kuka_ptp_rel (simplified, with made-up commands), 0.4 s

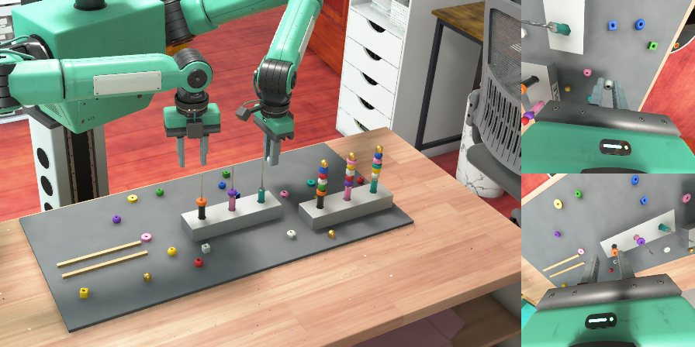R joints 116 30 -103 99 -68 87 -83, 563 -102 177, 0 0 -100, 51 86 0, 35. L joints 121 29 -122 102 -66 70 -45, 573 130 93, 0 -2 -100, -96 28 -1, 17. Torso joints 676. Camera 1614 -985 1035, -58 60 -54, 70 71 4

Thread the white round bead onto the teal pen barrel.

R: PTP_REL {A1 -2.13, A2 2.20, A3 -1.77, A4 13.72, A5 -4.42, A6 -5.97, A7 11.16}
L: PTP_REL {A1 1.44, A2 -7.22, A3 5.07, A4 -11.64, A5 6.04, A6 7.32, A7 -2.49}
L: GRIP(14.7)
